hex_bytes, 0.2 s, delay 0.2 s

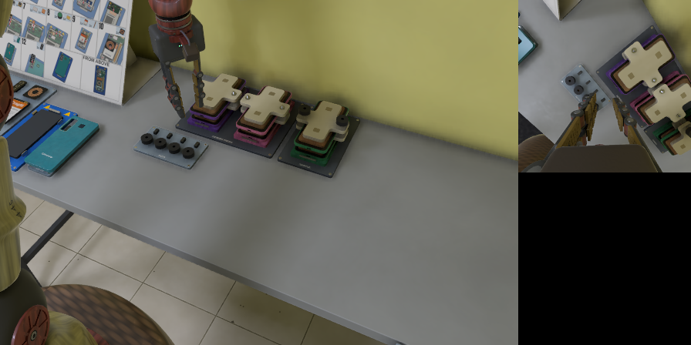R -163 632 795, 0 100 0, 88 -1 47, 34. Base. Camera 744, -2 73 68, 100 2 0

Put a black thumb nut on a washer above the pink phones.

76C7318FF8077F8507BE4800800800
